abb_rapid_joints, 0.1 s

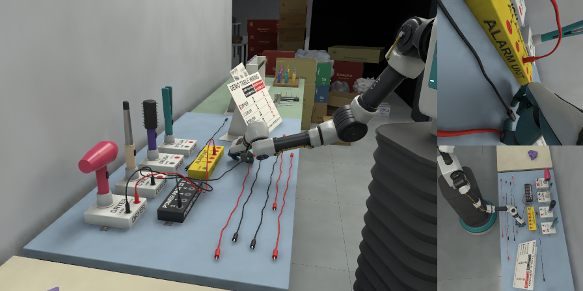R joints 12 29 59 -21 -58 34, 395 -617 800, -35 -44 -83, 78 -63 1, 13, tips 17 27 106, 17 67 108, 6 43 74, -10 40 66, -22 39 60. Torso joints 415. Base. Camera 679 758 1379, -12 -93 -34, -99 13 0
MoveAbsJ [12.0,29.2,59.2,-21.2,-57.7,34.3], vmax, fine, tool0;
g_MoveTo 13.5;
Set_thumb [17.1,26.8,106.1];
Set_index [17.5,67.2,107.5];
Set_middle [6.3,43.3,74.1];
Set_ring [-10.2,40.0,65.9];
Set_little [-21.7,38.6,59.8];
Set_torso [414.6];
Set_base [0.0,0.0,0.0];

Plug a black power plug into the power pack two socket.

MoveAbsJ [12.0,29.2,59.0,-21.2,-57.6,34.2], vmax, fine, tool0;
g_MoveTo 9.0;
Set_thumb [17.1,31.8,106.1];
Set_index [17.5,62.2,107.5];
Set_middle [6.3,43.6,73.4];
Set_ring [-10.3,39.9,65.9];
Set_little [-21.2,39.1,59.4];
Set_base [-0.1,0.0,0.0];
